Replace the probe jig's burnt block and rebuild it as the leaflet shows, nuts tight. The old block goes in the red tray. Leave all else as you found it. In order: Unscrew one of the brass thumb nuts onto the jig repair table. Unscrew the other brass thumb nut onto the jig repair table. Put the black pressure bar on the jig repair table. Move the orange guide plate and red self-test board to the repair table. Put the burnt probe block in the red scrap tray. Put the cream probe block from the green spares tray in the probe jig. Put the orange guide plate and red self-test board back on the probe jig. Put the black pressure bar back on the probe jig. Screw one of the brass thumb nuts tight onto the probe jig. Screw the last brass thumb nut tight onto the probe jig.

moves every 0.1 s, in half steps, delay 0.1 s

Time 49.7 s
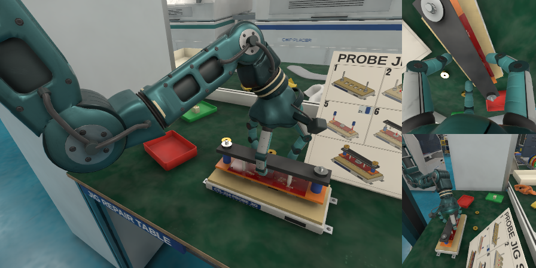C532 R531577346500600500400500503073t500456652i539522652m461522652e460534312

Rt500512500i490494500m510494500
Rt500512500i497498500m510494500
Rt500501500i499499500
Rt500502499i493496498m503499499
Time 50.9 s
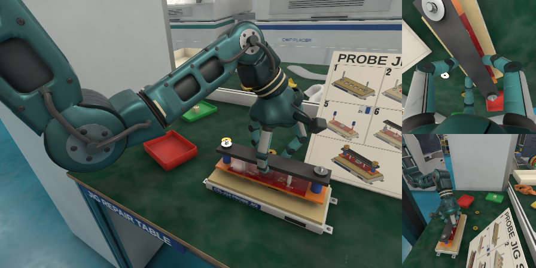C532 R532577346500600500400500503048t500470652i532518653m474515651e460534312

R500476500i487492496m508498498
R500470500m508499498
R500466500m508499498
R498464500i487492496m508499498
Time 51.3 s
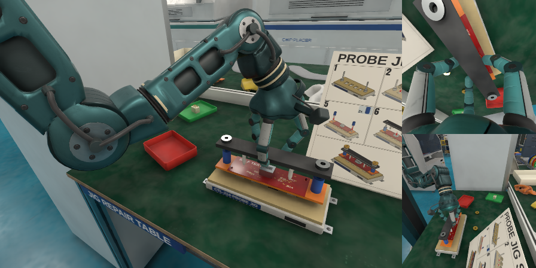C532 R532572346500600500400500503048t500470652i532518653m474515652e460534312

R497466497i487492496m508499498
R489478493i487492496m508500498
R482498489i487492496m508500498
R470518482t501505499i487492496m508500498
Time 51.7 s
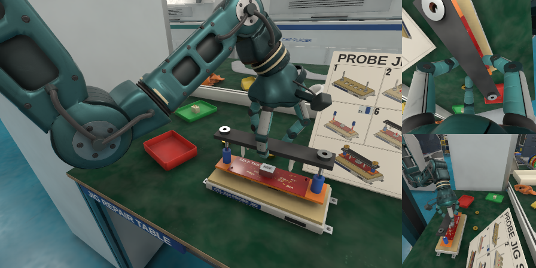C532 R531567345501600500400501503048t500470652i532519653m474515652e461534313

R451530473i487492496m508500498
R437540463i487492496m508500498
R432544460500502500500i487491495m508501498
R432544460i487491495m507501498
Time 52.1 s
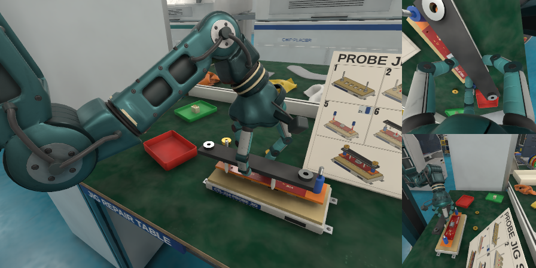C532 R520574339500600500400500503048t500470652i532519653m474515652e451536306

R434544460i487491495m507501498
R440548462m507501498
R452552469m508501498
R466550479t501504498m508501498
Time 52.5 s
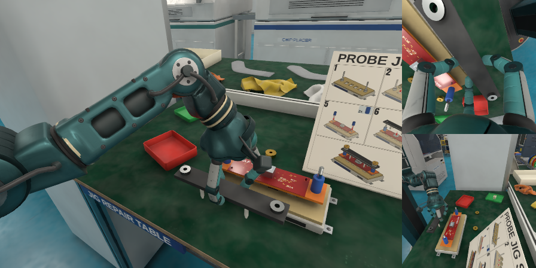C532 R506584330501600500400501504048t500470652i532518652m474515651e435537296

R482540491i487491495m508502498
R494524499i487491495m508502498
Ri487491496m508502499
Ri487491496m508502499
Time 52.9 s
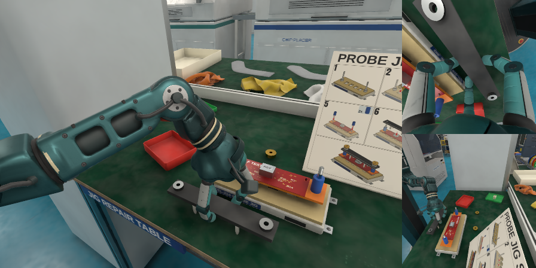C532 R503591328500600500400500504048t500470651i532518652m474515651e430536292

Ri487491496m508502498
Ri487491496m508502498
R500502500t500502499i493495498m504501499
Rt500499500i499500500m500500501
R500500500i501500500m499501500
Rt500498500i501501500m498501500
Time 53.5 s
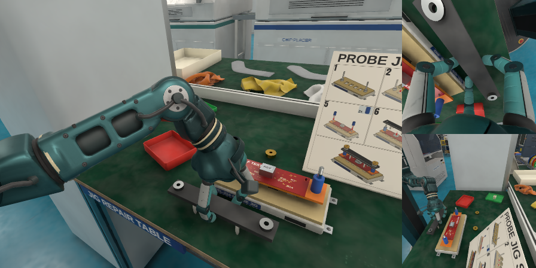C532 R503591329500600500400500504050t500469651i533519652m473515652e430536293

Rt500498500i501501500m498501500
Rt500497500i502501500m497502500
Rt500489501i507504500m490506501
Rt500483501i511506500m485509500
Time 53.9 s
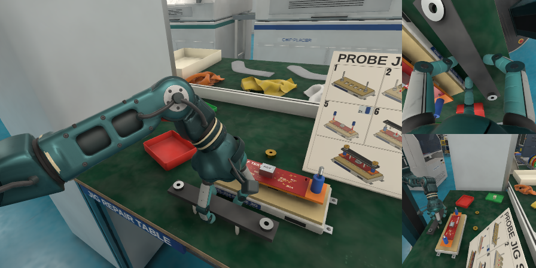C532 R503591328500600500400500504055t500466652i535520653m471517652e430536293

Rt500481501i514508500m483510500
Rt500487500m488507500
Ri505503500
Ri501500500
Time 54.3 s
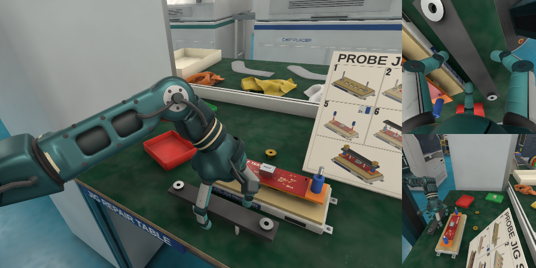C532 R503591328500600500400500504092t500446653i548528653m454527652e430536292

R500492500
R500476500
R504452501
R509426504
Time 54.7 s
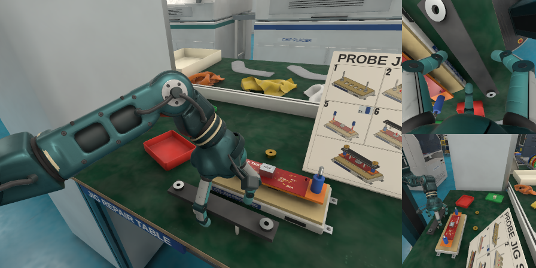C532 R503588328500600500400500504094t500445652i549528653m452527653e430536292

R525416517
R552426532
R575450546
R589476554
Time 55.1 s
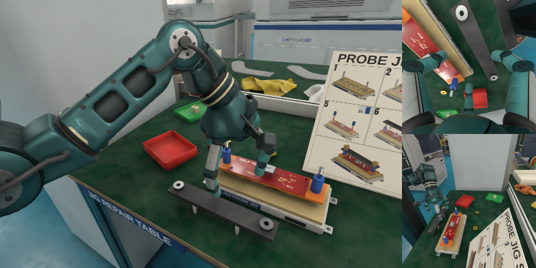C532 R510572333501600500400501504094t500445652i549528653m452528653e438537298

R589506556
R584532553
R564554539
R537572524
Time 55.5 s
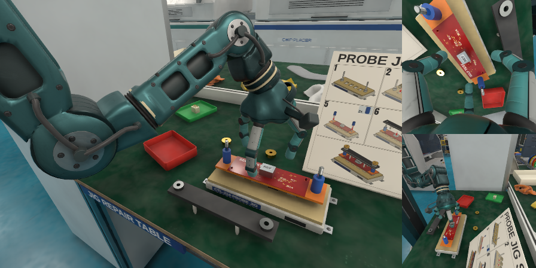C532 R529575345500600499400500504094t500445652i549528653m452528653e456535310

R516570510
R503552503
R500530500
R498512500502498499500
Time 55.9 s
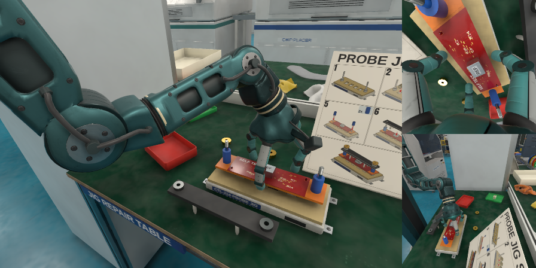C532 R532587347500600500400500504094t500445652i549528653m452528653e460534312

hold
hold
hold
Rt500506500i496497500m505497500
Rt500511500i491495500m510494500
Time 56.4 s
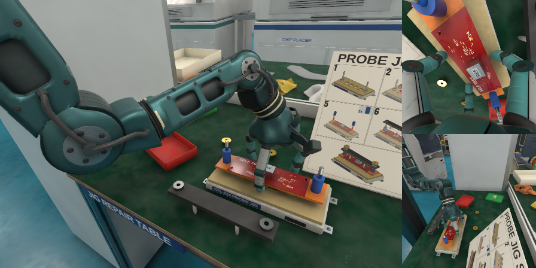C532 R532588347500600501400500503094t500445652i549528653m452528653e459535311

Rt500512500i490494500m510494500
Rt500512500i490494500m510494500
Rt500512500i501501500m510494500
Rt500501499i497498499m502499499
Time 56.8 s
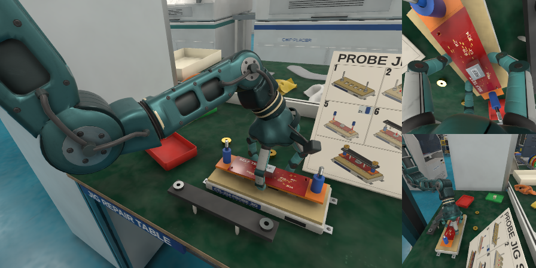C532 R532588347500600501400500503073t500457653i542524653m462522653e459535311

Rt500502499i490494498m505498499
Rt500503498i482490496m507497497
Rt500505499i484491497m508497498
Rt500505499i486492497m507497498
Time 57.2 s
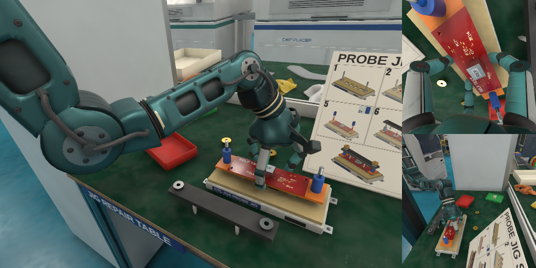C532 R532588347500600501400500503068t500460652i542524652m466520652e459535311

R500494500i487492498m507498499
R500484500m507498499
R500472500m507498499
R500464500i487492498m507499499
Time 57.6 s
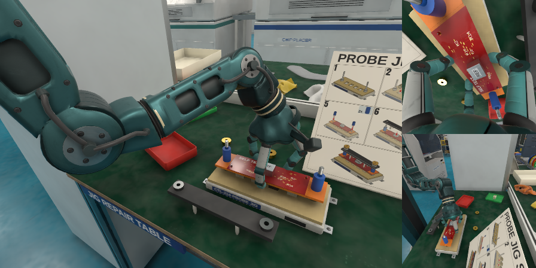C532 R532586347500600501400500503068t500461652i542524652m466519652e459535311

R500460500m507499499
R500462500m507499499
R500468500m508499498
R500476500m508500498
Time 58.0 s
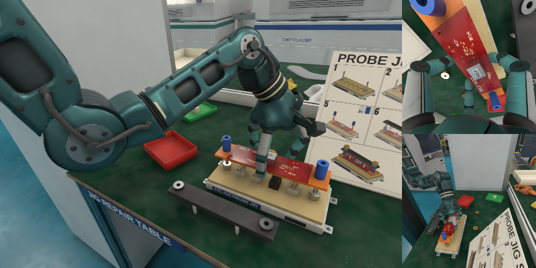C532 R532578347501600501400501503068t500461652i542524652m466519652e460534312

R500484500m508500498
Ri487492498m507500499
Ri487492498m507501499
Ri487492498m507501499
Ri487492498m507501499
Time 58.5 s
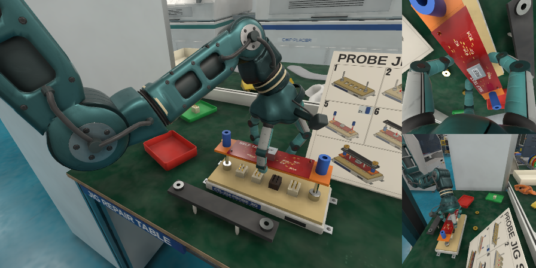C532 R532576347500600501400500503068t500461652i542524652m466519652e460534312

R500494500i487492498m507501499
R500486500t501503499i487492498m507501499
R500476500i487492498m507502499
R500468500i487492498m507502499
R500466502i487491498m507502499
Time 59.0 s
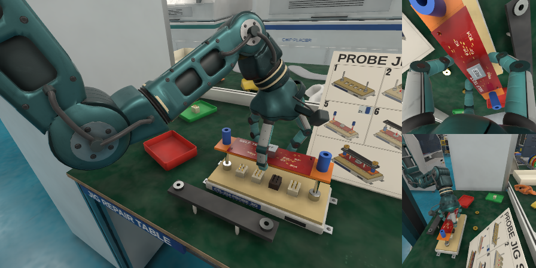C532 R532573347500600501400500503068t500461652i542524653m466520652e461534312

R499468506i487491498m508502499
R499478512i487491498m508502499
R499492518i487491498m507502499
R496508532i487491498m507502499
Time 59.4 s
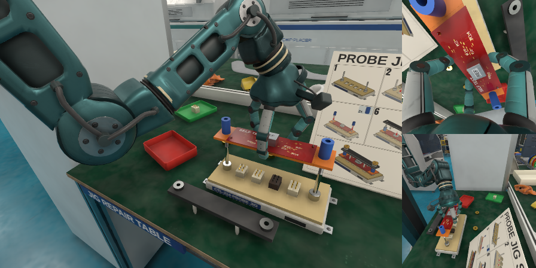C532 R532567348501600501400501503068t500461652i542524653m466520652e463533314

R494518554i487491498m508502499
R494524571i487491498m508502499
R495526577i487491498m507502499
R492528579i487491498m507502499
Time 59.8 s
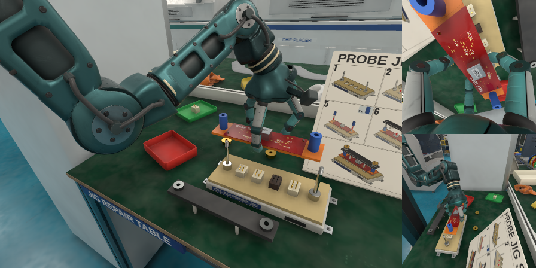C532 R531570358500600500400500503068t500461652i542524653m466520652e464532319

R493526577i488491498m508502499
R493530577500500500500i488491498m508502499
R494536573i487491498m507502499
R494546564i487491498m507502499
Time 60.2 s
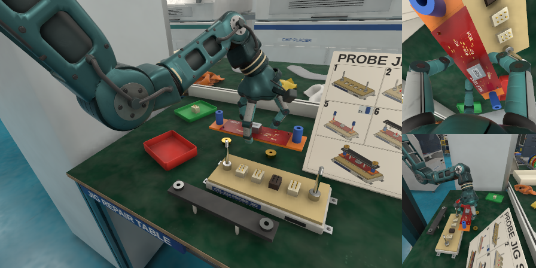C532 R529577375500600500400500503068t500461652i542524653m466520652e467528328

R495558552i487491498m507502499
R497562536i488491498m507502499
R497560520i488491498m507502499
R500546508i488491498m507502499
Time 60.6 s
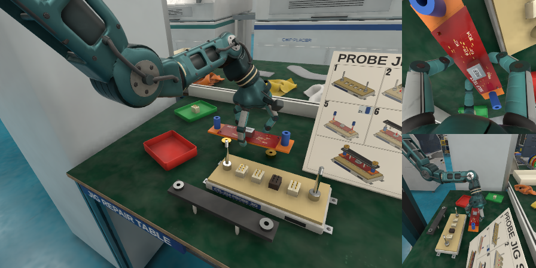C532 R528589387500600500400500503068t500461652i542524653m466520652e470524336

R500530502i487491498m507502499
R500514502i488491498m507502499
Ri488491498m507502499
Ri488491498m507502499
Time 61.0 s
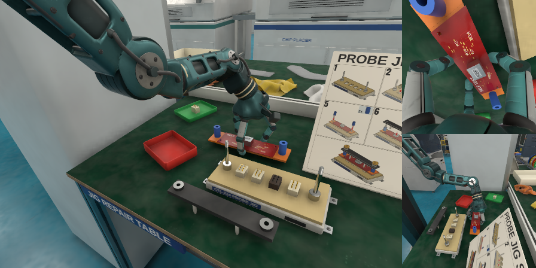C532 R528596388500600500400500503068t500461652i542524653m466520652e471522338

Ri488491498m507502499
Ri488490498m507502499
R500500498t500502500i494495499m504501500
Rt500499500i500500501m501500500
Ri501500500m499500500
Rt500498500i501501500m498501500
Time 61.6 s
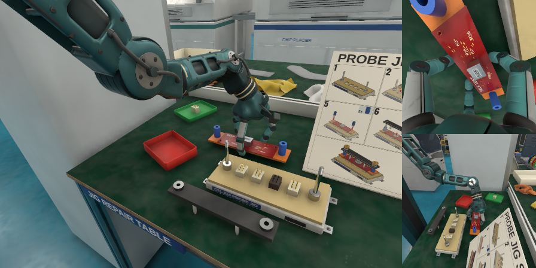C532 R528596388500600500400500503070t500460652i543525653m466520652e471522338

R500500500t500498500i501501500m498501500
Rt500497500i502501500m497502500
Rt500488500i507504500m490506500
Rt500487500i508505499m488507500
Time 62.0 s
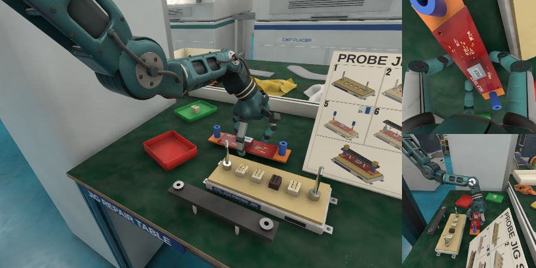C532 R528596388500600500400500503075t500457652i545526653m463521652e471522338

Ri505503499
Ri501500499
Rt500498501i498499500
Ri497498500
R500494500
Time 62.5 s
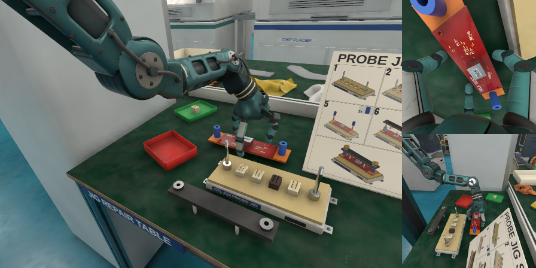C532 R528596388500600500400500503096t500445652i550529652m452528652e471522338

R500484500
R500472500
R500460500
R500458500
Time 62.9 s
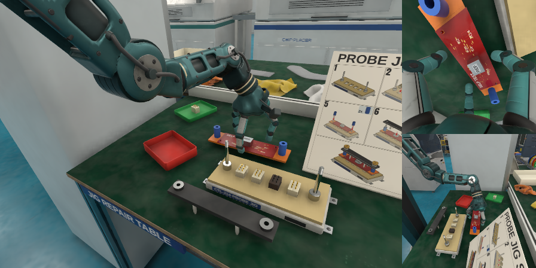C532 R528592388500600500400500503095t500444653i548528652m452528652e470523337

R500466500
R500480500
R500492500
hold
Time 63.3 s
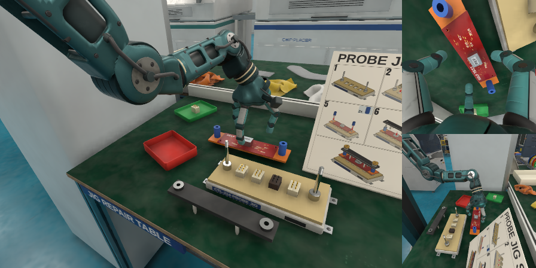C532 R528586388500600500400500503095t500444653i548528652m452528652e470524336

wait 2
Rt500510500i495497500m505497500
Rt500506501m503498501
Rt500503502
Rt500503501m502499501
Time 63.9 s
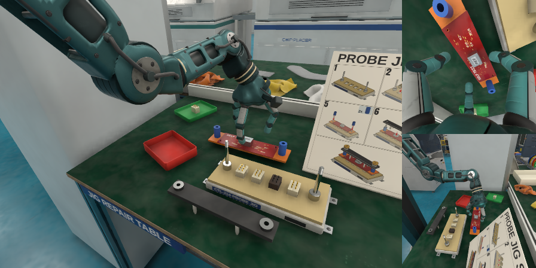C532 R528586388500600500400500503085t500451653i544526652m455526652e470523336

Rt500503501m502499501
Rt500503501m502499501
Rt500503501m502499501
Rt500503501m502499501
Rt500503501m502499501
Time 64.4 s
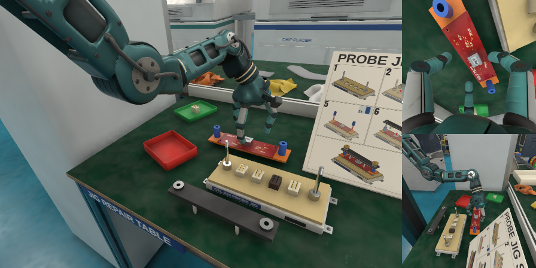C532 R528586388500600500400500503081t500454655i544525652m457525654e470523336

Rt500503501m502499501
Rt500503501m502499501
Rt500503501m502499501
R500498498t500504501m502499501
R501486496t500505501m502499501
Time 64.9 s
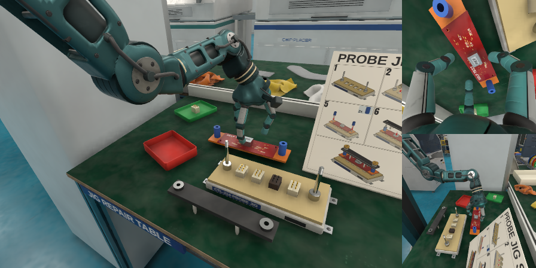C532 R528586388500600500400500503075t500459657i544525652m460523655e470523336

R501476488t500506500m502499501
R506476462t500507500m502499501
R513484433t500507499m502499501
R518492414t500507500m503498501
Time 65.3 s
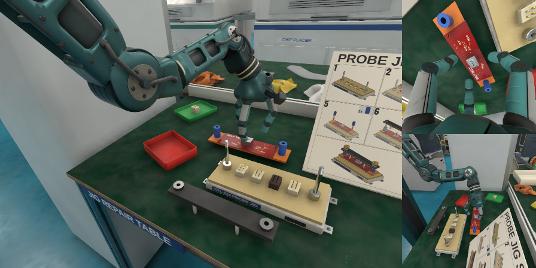C532 R529581382500600500400500503069t500466657i544525652m462522657e469525334

R520496406t500507499m503498500
R519500402t500506499m504498500
R519502404t500507499m504498500
R517502409t500506499m504498500
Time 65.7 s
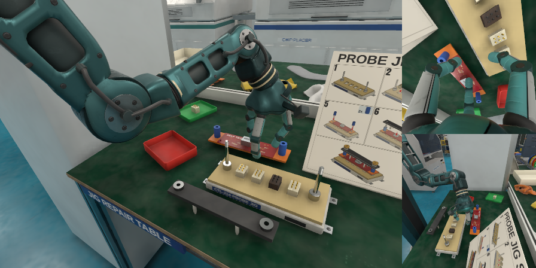C532 R533581362500600501400500503060t500475656i544525652m465520657e466530322

R517500420t500506499m504498500
R512500439t500506499m504498500
R509500459t500506499m504498500
R505500481t500506499m504498500
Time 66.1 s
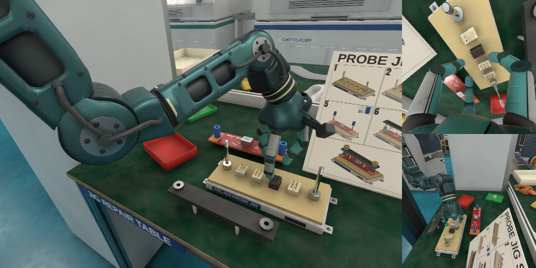C532 R536581347500600501400500503052t500483655i544525652m470517657e463533314

Rt500507498m504498500
Rt500506498m504497499
Rm505497499
R500500500
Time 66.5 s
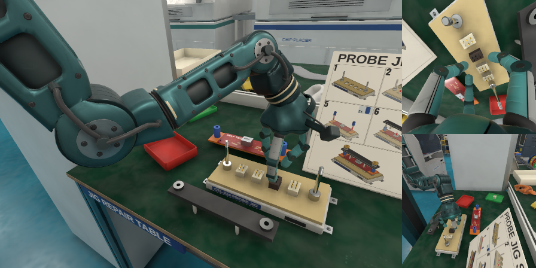C532 R537581345500600500400500503043t500490653i544525652m475515657e463533313

Rm504498500
Rm504498500
Rm504498499
Rm505497499
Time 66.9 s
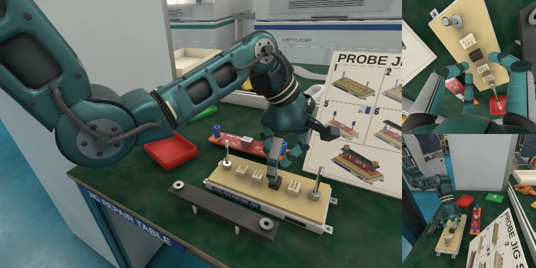C532 R537581345500600500400500503039t500491653i544525652m479512656e463533313

Rm505497499
hold
Rm504498499
Rm505497499
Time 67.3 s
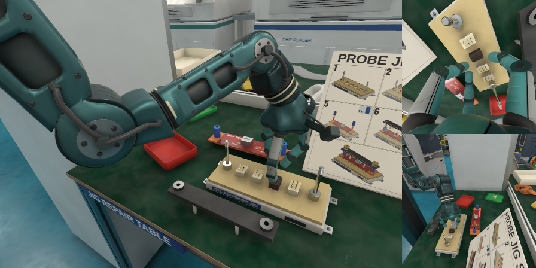C532 R537581345500600500400500503035t500491653i544525652m484509655e463533313

hold
Rm505497498
Rm505497498
hold
